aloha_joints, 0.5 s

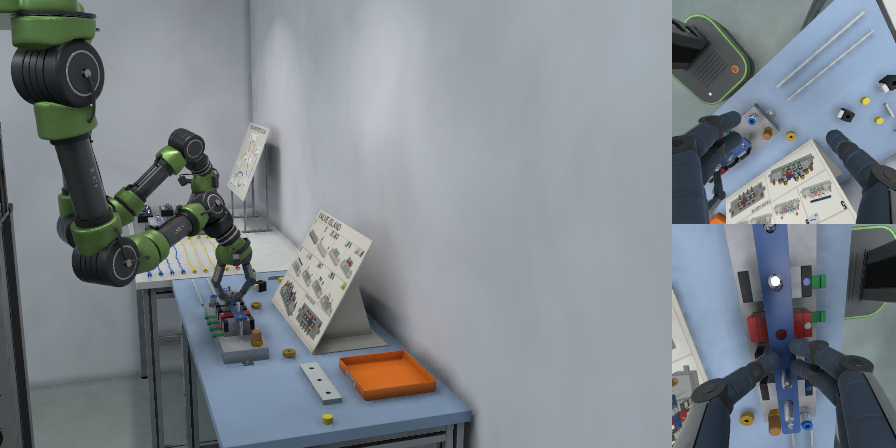R joints -48 8 96 -27 -78 -133, 430 98 902, -5 0 -100, -100 -1 5, 10, tips 0 -13 144, 12 14 146, -12 14 146. L joints 18 -6 136 -17 -93 -160, 402 360 1041, 0 0 -100, 71 71 0, 85, tips 0 52 145, 12 -51 147, -12 -51 147. Torso joints 708. Base. Camera 172 -1632 1453, 29 94 -21, 96 -29 0
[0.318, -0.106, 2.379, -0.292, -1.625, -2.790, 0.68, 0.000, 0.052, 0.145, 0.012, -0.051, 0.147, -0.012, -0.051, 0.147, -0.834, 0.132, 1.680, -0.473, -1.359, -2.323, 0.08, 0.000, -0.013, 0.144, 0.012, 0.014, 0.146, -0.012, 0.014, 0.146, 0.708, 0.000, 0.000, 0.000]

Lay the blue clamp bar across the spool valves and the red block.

[0.318, -0.106, 2.378, -0.293, -1.625, -2.790, 0.68, 0.000, 0.052, 0.145, 0.012, -0.051, 0.147, -0.012, -0.051, 0.147, -0.833, 0.126, 1.648, -0.477, -1.323, -2.306, 0.00, 0.000, -0.002, 0.139, 0.012, 0.004, 0.142, -0.012, 0.004, 0.142, 0.708, 0.000, 0.000, 0.000]
